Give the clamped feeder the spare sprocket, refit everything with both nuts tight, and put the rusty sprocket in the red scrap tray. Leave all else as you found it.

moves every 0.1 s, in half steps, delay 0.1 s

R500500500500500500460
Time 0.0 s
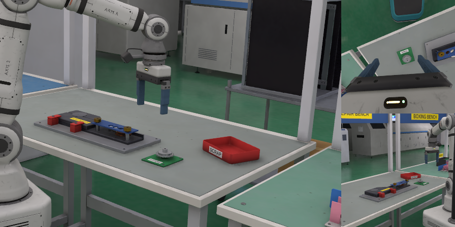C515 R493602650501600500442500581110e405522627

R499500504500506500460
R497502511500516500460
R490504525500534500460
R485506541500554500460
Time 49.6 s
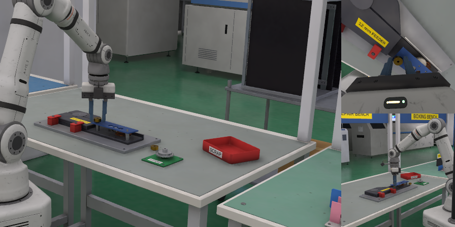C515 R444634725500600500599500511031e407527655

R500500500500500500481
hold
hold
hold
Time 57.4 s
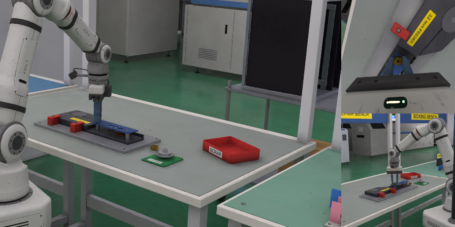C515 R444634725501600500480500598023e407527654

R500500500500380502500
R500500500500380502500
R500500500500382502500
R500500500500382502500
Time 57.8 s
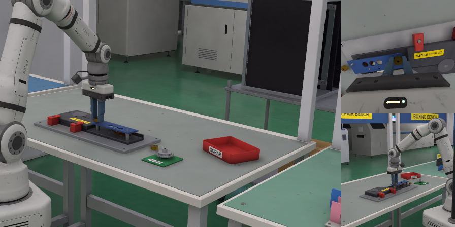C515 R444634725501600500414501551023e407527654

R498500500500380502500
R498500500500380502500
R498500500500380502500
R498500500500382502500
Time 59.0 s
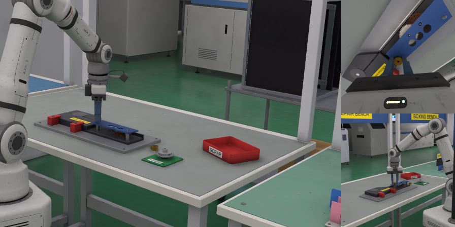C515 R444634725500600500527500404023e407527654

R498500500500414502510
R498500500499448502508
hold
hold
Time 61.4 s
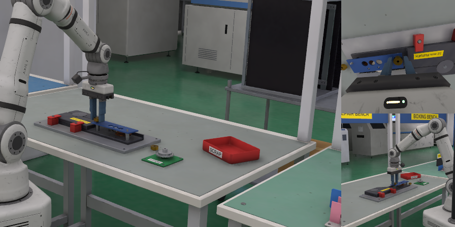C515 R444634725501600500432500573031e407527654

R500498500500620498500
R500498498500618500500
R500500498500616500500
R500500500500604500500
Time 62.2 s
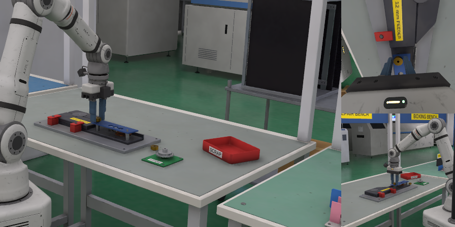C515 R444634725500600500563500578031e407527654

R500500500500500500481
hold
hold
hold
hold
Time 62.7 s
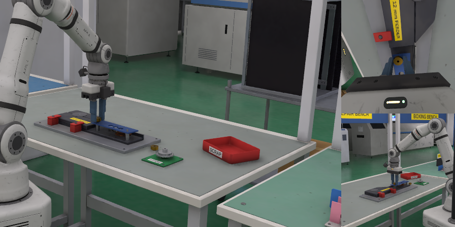C515 R444634725500600500564500577024e407527654

hold
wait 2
R500500500500468500500
R500500500500434500500
R500500500500406500500
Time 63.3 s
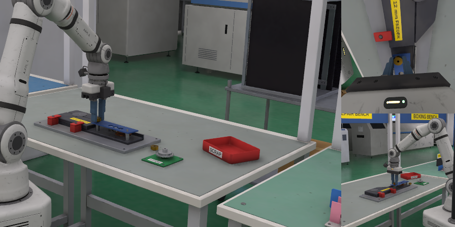C515 R444634725500600500559500581023e407527654

R500500500500392500500
R500500500500382500500
R500500500500380502500
R500500500500380502500
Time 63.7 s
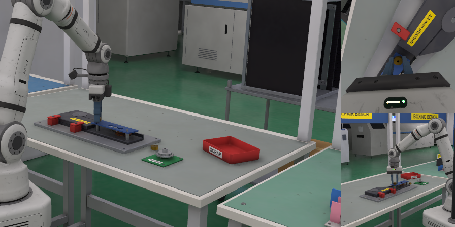C515 R444634725501600500491500600023e407527654

R500500500500382502500
R500500500500382500500
R500500500500380502500
R500500500500380502500
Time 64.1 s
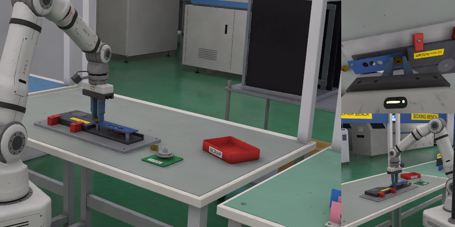C515 R444633725501600500420501561023e407527654

R498500500500380502500
R498500500500380502500
R498500500500380502500
R498500500500382502500
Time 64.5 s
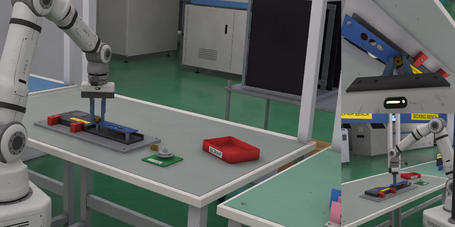C515 R444633725501600501402501481023e407527654

R498500500500382502500
R498500500500380502500
R498500500500380502500
R498500500499380502500
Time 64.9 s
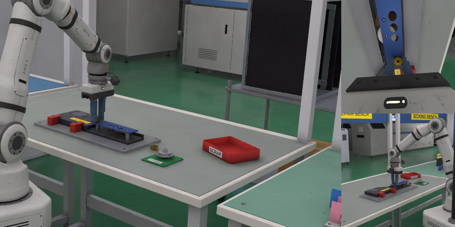C515 R444633725500600501447501415023e407527654

R498500500499382502500
R498500500499382502500
R498500500500384502500
R498500500500394502500
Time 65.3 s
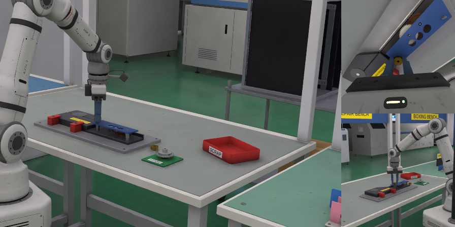C515 R444633725500600500527500404023e407527654

R498500500500414502510
R498500500500448502508
hold
hold
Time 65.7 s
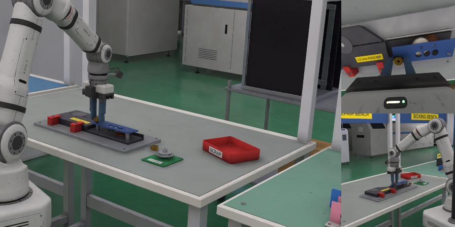C515 R444633725500600500576500436033e407527654

R502500500500506500500
R500500500500532500500
R500498500500562500500
R500498500498592500500
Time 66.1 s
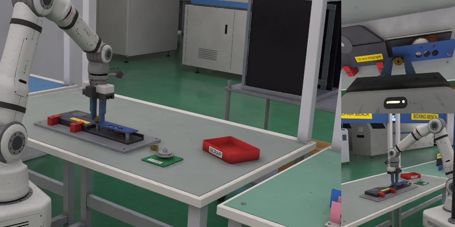C515 R444633725499600500572501431031e407527654

R500500500498610499500
R500500500500618498500
R500500500500618498500
R500498500500618500500
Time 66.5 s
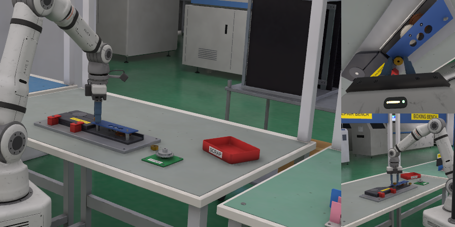C515 R444633725499600500510500400031e407527654

R500500500500620500500
R500500500500620500500
R500500498500618498500
R500500500498618499500
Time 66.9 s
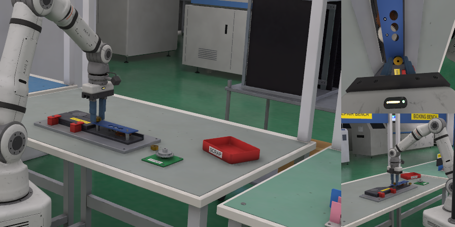C515 R444633725500600501426500433031e407527654

R500500500500620500500
R500500500500620500500
R500500500500620500500
R500498500500618500500
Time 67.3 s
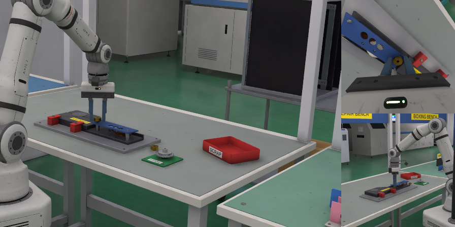C515 R444633725500600501400500499031e407527654

R500498500500618500500
R500500500500620498500
R500500500498620499500
R500500500500620500500
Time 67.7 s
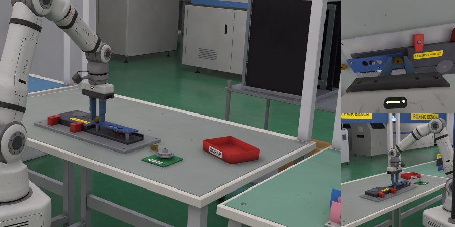C515 R444633725501600500432500573031e407527654

R500500500500618500500
R500500498500618500500
R500500500500616500500
R500500500500606500500
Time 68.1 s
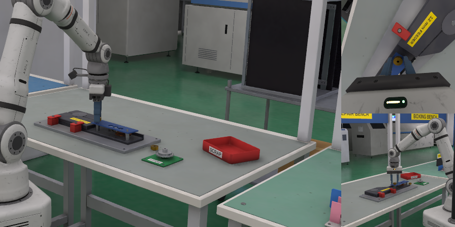C515 R444633725501600500508500600031e407527654

R500500500500586498500
R500500500500550498500
R500498500500520500500
hold
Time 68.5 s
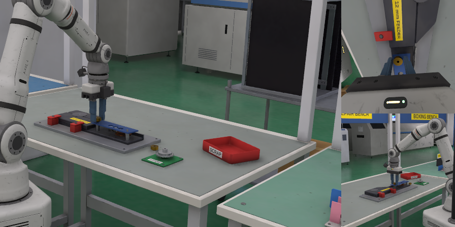C515 R444633725501600499562500578031e407527654

R500500500500500500481
hold
hold
hold
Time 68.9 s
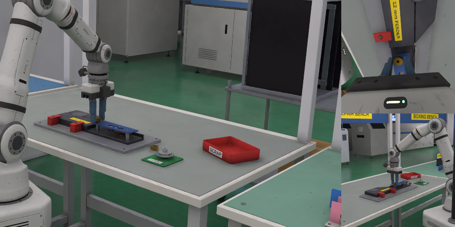C515 R444633725501600499564500577025e407527654

hold
hold
R500500500500476500500
R500500500500448500500
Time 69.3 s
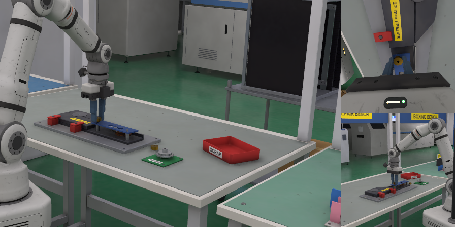C515 R444633725501600499563500578024e407527654

R500500500500416502500
R500500500500394502500
R500500500500384502500
R500500500500382500500
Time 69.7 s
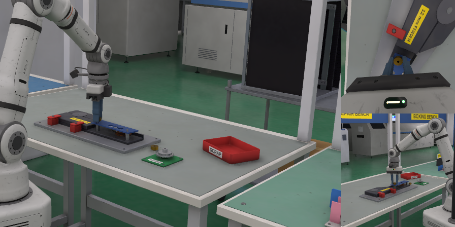C515 R444633725501600500507500600024e407527654

R500500500500380500500
R500500502500380502500
R500500502500380502500
R500500502502382501500
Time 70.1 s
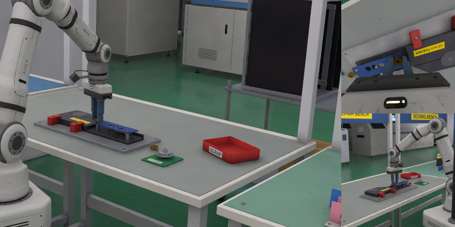C515 R444633725501600500431501572024e407527654

R500500502502382501500
R500500502500380502500
R500498502500380500500
R499498502502380501500
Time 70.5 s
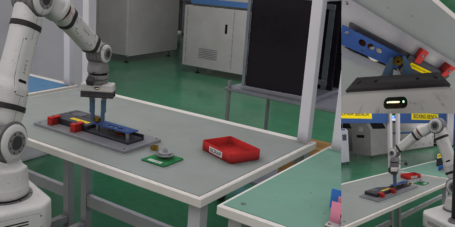C515 R444633725500600500400500498023e407527654

R499498502502382501500
R500498500500382502500
R500496500500380500500
R500496500500380500500
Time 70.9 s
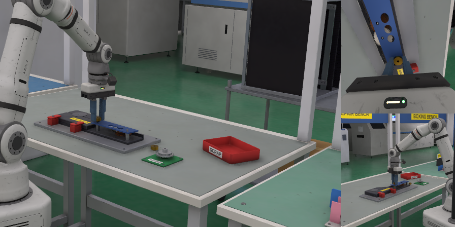C515 R444633725500600500434500425023e407527654

R500496500500380502500
R500496500500380502500
R500494500500380502500
R500494500502384501500
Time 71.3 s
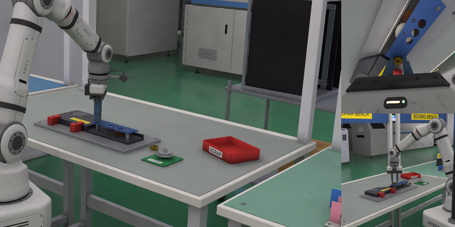C515 R444633725499600500522500402023e407527654

R500494500502404501500
R500494500502428500500
R498494500500460500500
R498500500500484500500
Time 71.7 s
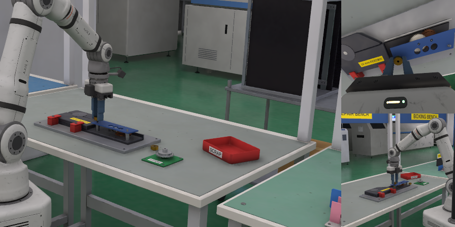C515 R444632725500600500567500425023e407527654

R500500500
hold
hold
R499490502
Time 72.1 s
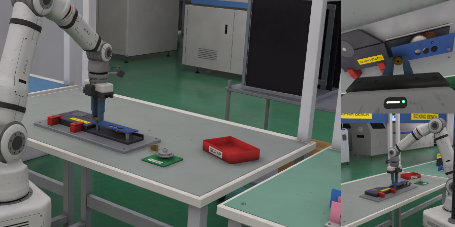C515 R444632725499600500569500427023e407527654

R500480510500504500500
R498474535500514500500
R499478564500526500500
R497486589500536500500
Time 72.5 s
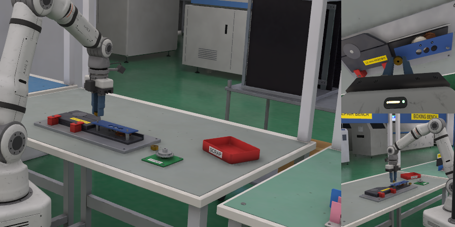C515 R444628729499600500564500423023e407527654

R498494601500542500500
R497498608500544500500
R498500610500544500500
R498504610500542500500
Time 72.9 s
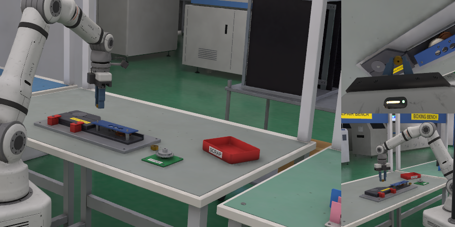C515 R443627750499600499539500408023e410533668

R497512608502542500500
R497538597502538500500
R499560582502534500500
R499576554500522500500
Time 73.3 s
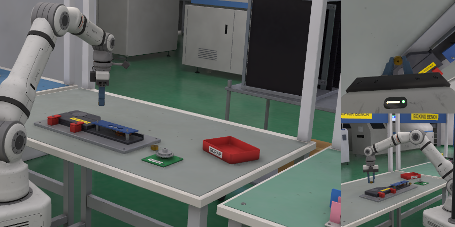C515 R442634772499600500510500400023e414548688

R501576529500512500500
R500560508
R500540500
R500518498
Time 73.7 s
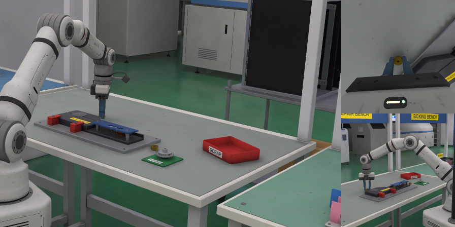C515 R442646776499600500504500400023e415553694

hold
hold
R500502500500500500514
hold
hold
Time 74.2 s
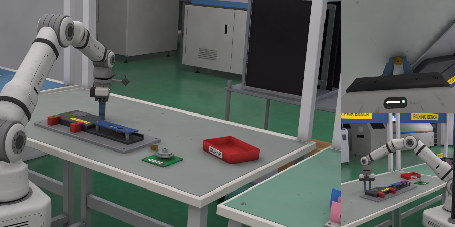C515 R442647776499600500504500400026e415553694

hold
hold
hold
R500490500
R500476500
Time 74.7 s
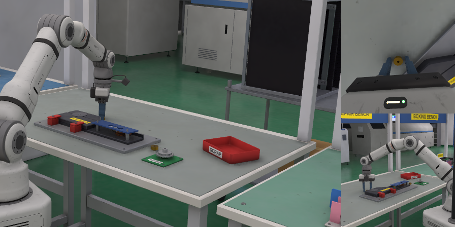C515 R442647776499600500504500400037e415554694

R503454495502502500500
R504432485500504500500
R511424462500510500529
R520436438500520500500
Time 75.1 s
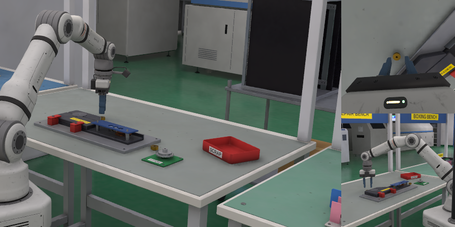C515 R443637774499600500502500400037e415550691

R529458417500526500500
R533476406500530500500
R534490401498530500500
R533498399498532500500
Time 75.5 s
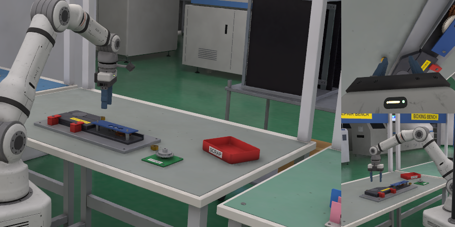C515 R450629755499600501481501402066e414538675

R533500399498532500500
R533500399500532498500
R533498399500530498500
R533500399498530500500
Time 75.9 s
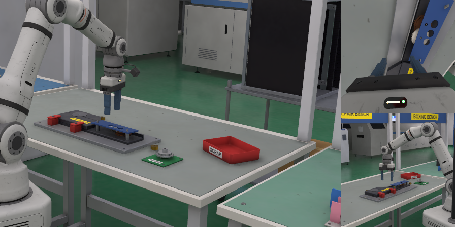C515 R457629735500600501460501408066e414531662

R534500401498532500500
R533502406498530500500
R527506417500526498500
R520512438500520500500
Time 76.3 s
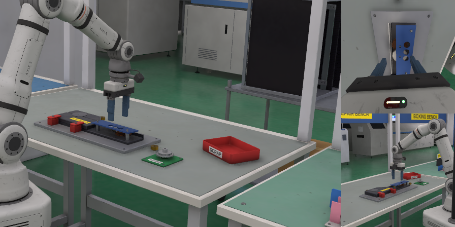C515 R463630718499600501444500417066e413528653

R513518462498512500500
R506526484
R501528498
R500524502
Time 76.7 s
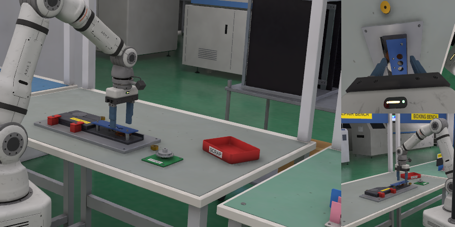C515 R466634711499600501438500422066e414527650

R500514500
hold
hold
R500500500502500500460
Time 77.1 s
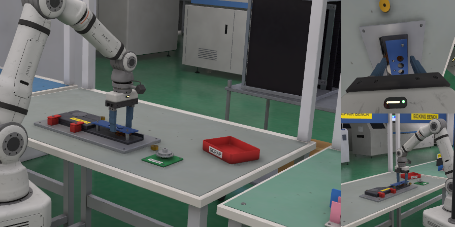C515 R466636711499600500438500422066e415528651

R500500500502500500460
R500500498500500500460
R500498500500500500460
R500500500500500500490
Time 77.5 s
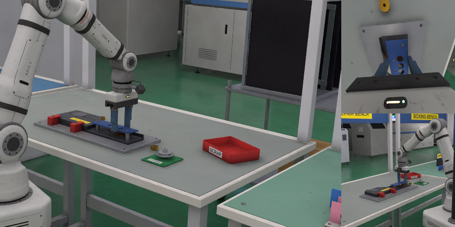C515 R466637711499600501438500422051e415528651

R500500500500500500490
R498500500500500500490
hold
hold
hold
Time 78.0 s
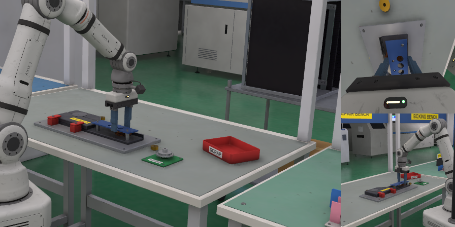C515 R465637711499600501438501422051e415527651

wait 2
R500486500
R502472501
R514466517
R531472536
R552482562
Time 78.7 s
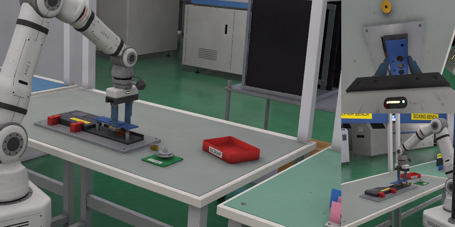C515 R466632712500600501438501422051e414527651

R568490578
R575498589
R577508590
R572528584
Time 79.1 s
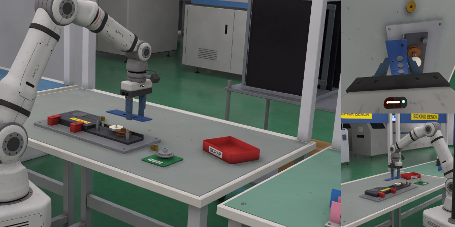C515 R479630727499600501438500422051e424534662

R563552573
R543570549
R523574527
R506558509
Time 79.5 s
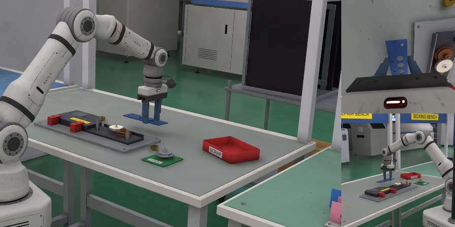C515 R491641743499600500438500422051e436549676

R500540502
R500518500
hold
hold
